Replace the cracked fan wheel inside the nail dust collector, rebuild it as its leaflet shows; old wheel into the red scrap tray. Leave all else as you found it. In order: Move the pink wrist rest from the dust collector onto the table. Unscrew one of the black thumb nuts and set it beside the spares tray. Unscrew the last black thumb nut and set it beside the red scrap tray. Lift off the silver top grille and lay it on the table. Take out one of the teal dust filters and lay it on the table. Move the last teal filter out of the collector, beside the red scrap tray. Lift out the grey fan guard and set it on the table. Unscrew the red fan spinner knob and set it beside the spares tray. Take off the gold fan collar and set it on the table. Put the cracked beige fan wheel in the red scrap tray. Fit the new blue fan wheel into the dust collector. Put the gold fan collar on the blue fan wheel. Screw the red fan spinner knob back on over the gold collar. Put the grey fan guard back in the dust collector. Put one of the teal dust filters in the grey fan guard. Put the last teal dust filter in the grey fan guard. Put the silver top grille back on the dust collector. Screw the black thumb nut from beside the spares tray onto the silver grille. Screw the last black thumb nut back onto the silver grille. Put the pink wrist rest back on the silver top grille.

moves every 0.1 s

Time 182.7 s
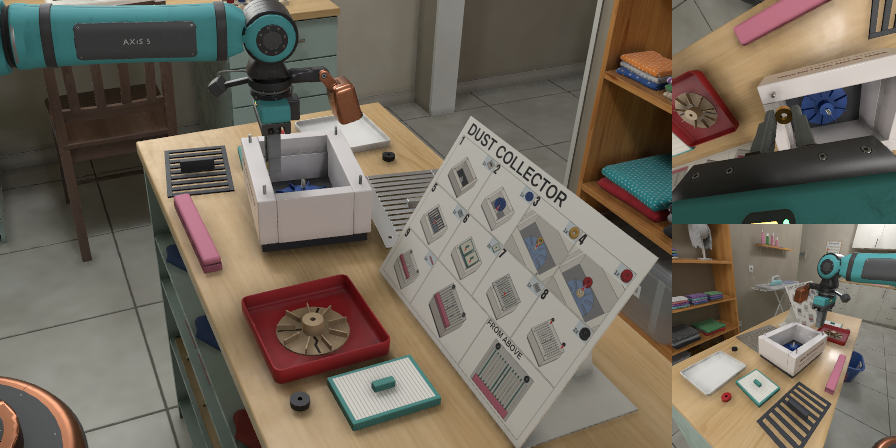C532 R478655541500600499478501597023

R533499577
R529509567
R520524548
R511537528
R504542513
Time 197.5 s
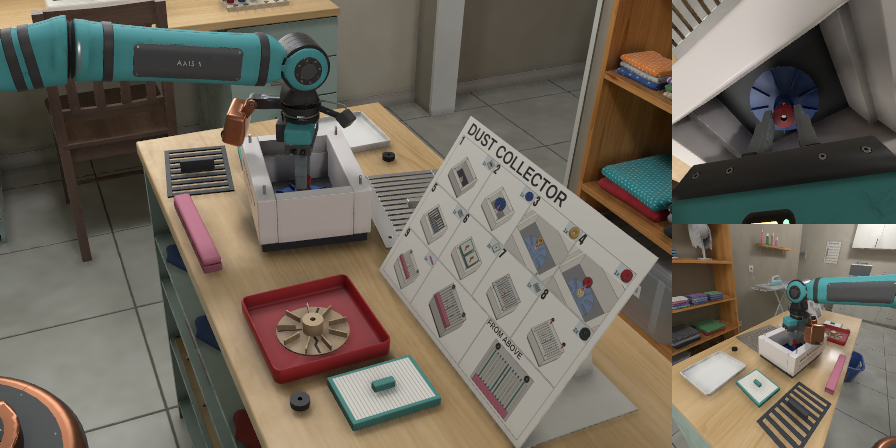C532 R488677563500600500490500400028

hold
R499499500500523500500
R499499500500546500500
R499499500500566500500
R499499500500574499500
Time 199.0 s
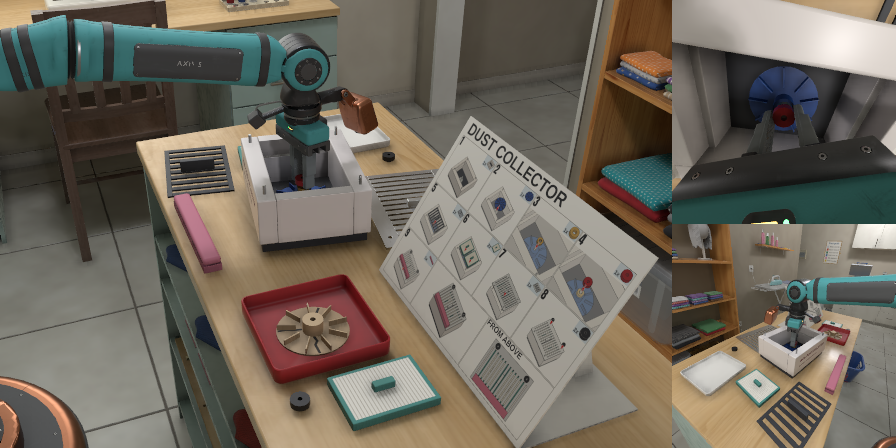C532 R488677563500600500452500587028

R498499500500578500500
R498499500500578500500
R498499500500578500500
R498499500500578500500
R498499500500578500500
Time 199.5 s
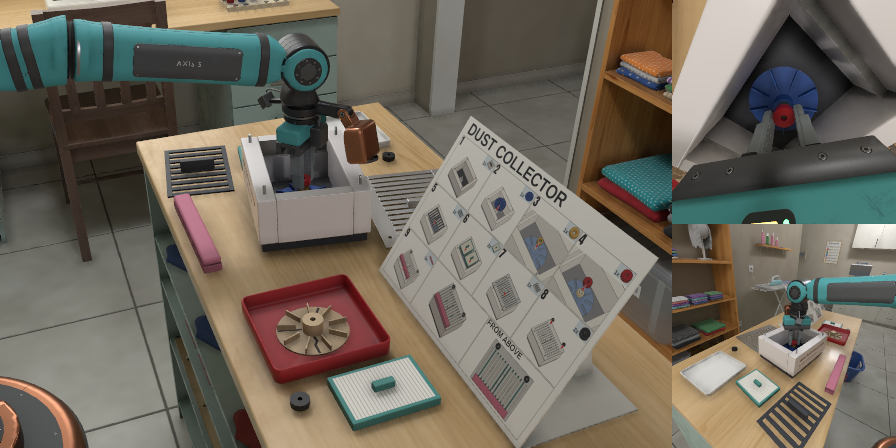C532 R488677563500600500551500586028

R498499500500578500500
R498499500500578500500
R498499501500578500500
R498499501500578500500
R498499501500575500511
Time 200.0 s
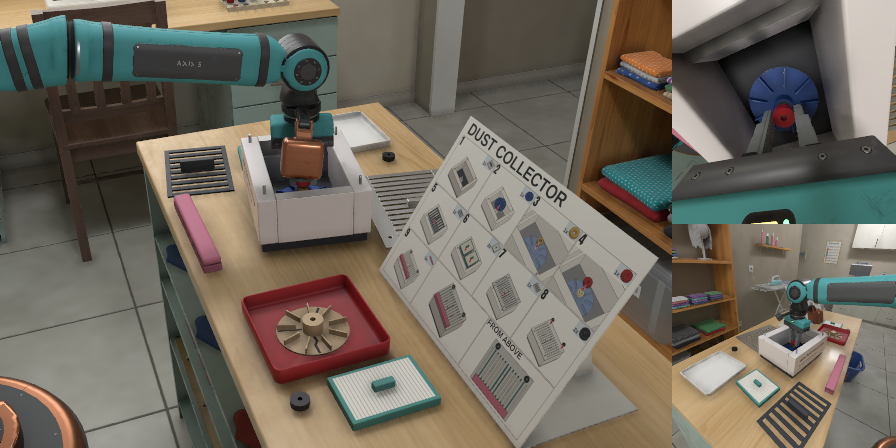C532 R488677563500600500600500500029

R498499501500555500500
R499499500500533500500
hold
R499499499500501500500
R499498500500478500500
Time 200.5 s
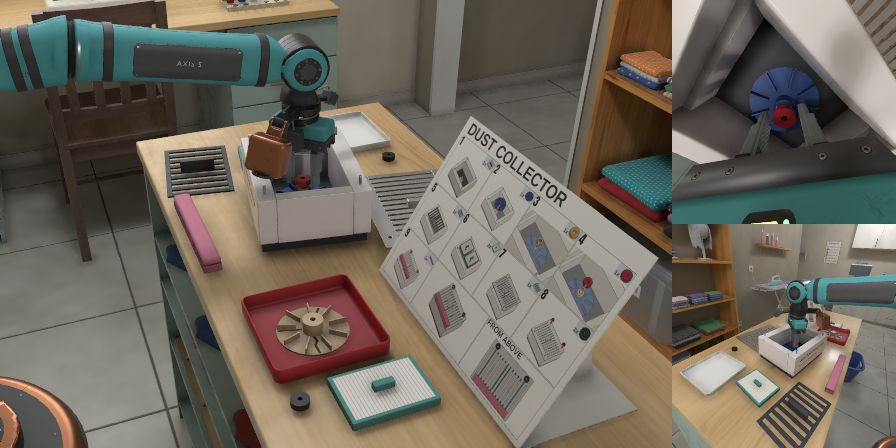C532 R488677563500600500593500463039

R499498500500454500500
R499498500500435500500
R499498500500426500500
R498498500500423500500
R498498500500422500500
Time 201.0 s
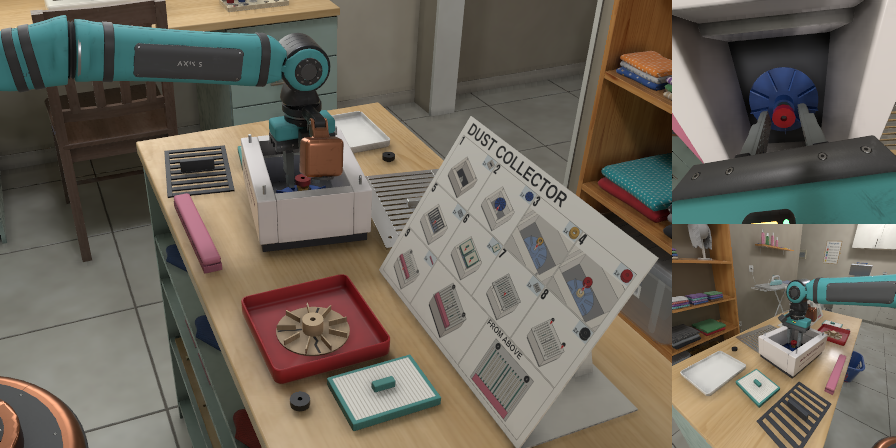C532 R488677563500600500589500546039

R498498500500422500500
R499498500500422500500
R499498500501422499500
R499499500501421499500
R498499500501421500500
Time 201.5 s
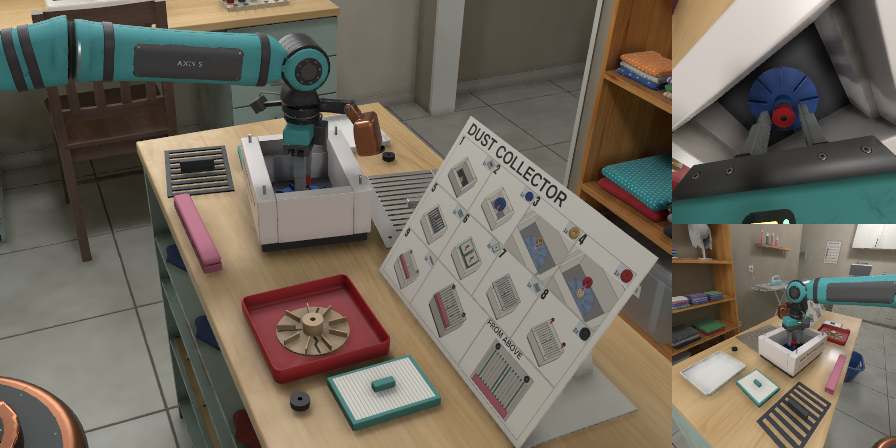C532 R488677563500600500505500600039

R498499500500422500500
R499499500500422500500
R499498500500422500500
R499498500500422500500
R499498500500422500500
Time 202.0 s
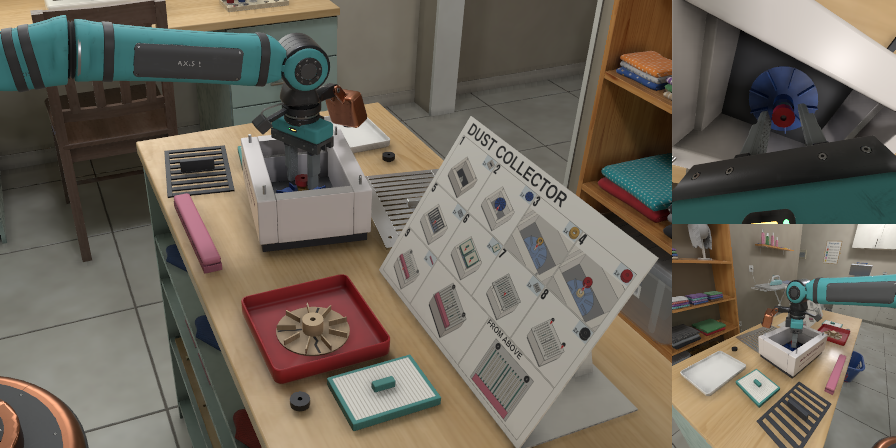C532 R488677563500600499416500555039

R499498500501422500500
R499499500501422500500
R499499500500422500500
R498499500500422500500
R498498500500422500500
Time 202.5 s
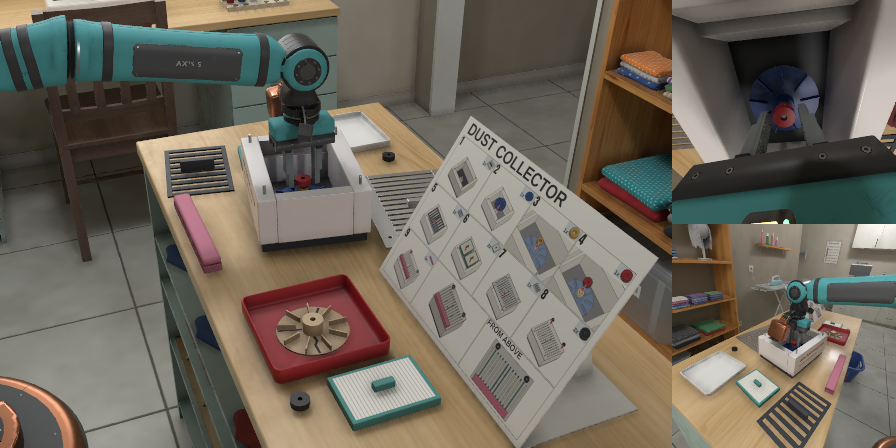C532 R488677563500600500411500455039

R498498500500422500500
R499498500500422500500
R499499500499425500500
R499499500499445500500
R499499500499467500500
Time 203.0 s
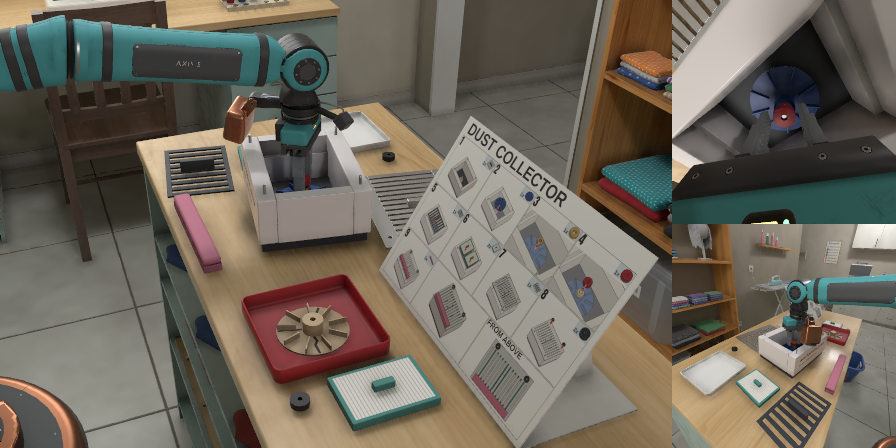C532 R488677563500600500484500401039

hold
hold
hold
hold
R499498500500500500461
hold
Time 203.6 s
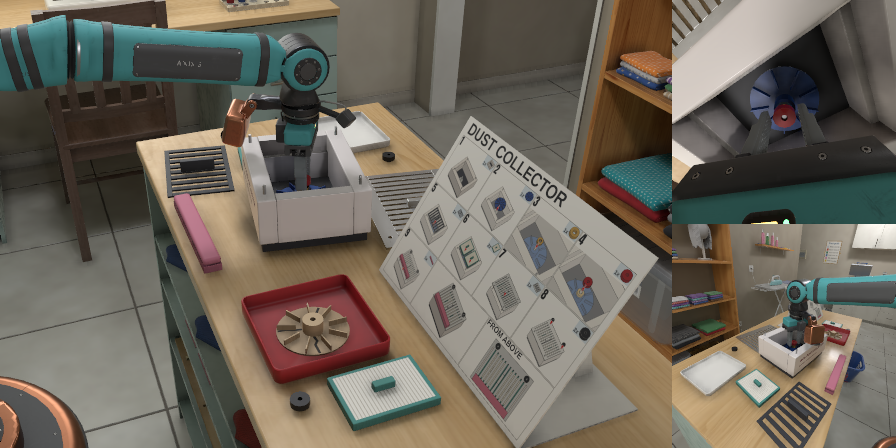C532 R488677563500600500491500400030

hold
hold
R499498500500504500500
R499499500500524500500
R499499500500546500500
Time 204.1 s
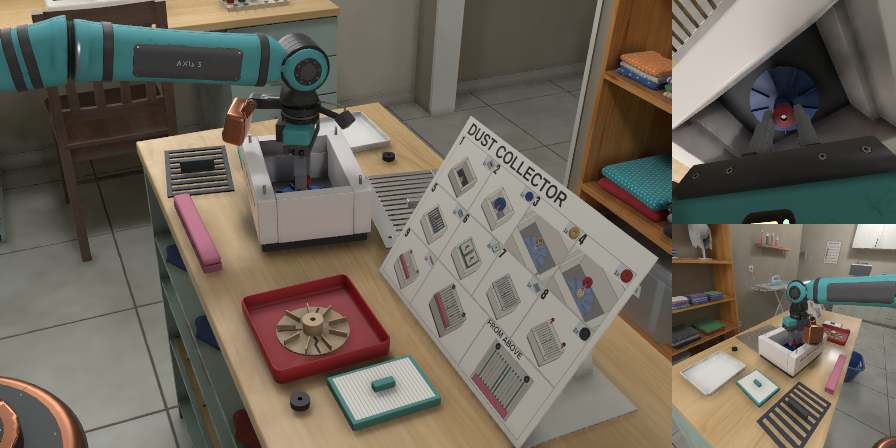C532 R488677563500600500480500402028

R499499500500565500500
R499499500500574500500
R499499500500577500500
R499499500500578500500
R499499500500578500500
